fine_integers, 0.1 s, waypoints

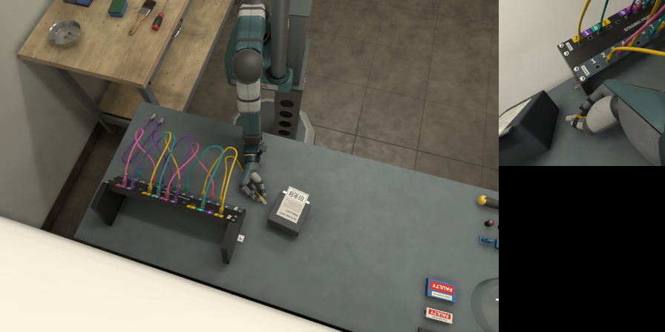R -67 589 851, -69 63 -35, 68 74 -1, 1, tips 16 34 124, 16 56 126, 6 45 66. Base. Camera -162 954 2090, 12 -36 -93, -98 -19 -5
-6727,58901,85080,-7218,-18228,-4797,138,1597,3402,12429,1595,5611,12587,618,4469,6605,0,0,0

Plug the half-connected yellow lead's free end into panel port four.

-6141,58506,86580,-7217,-18210,-4794,0,1593,4653,12028,1795,4412,12087,615,4475,6379,-3,0,-4
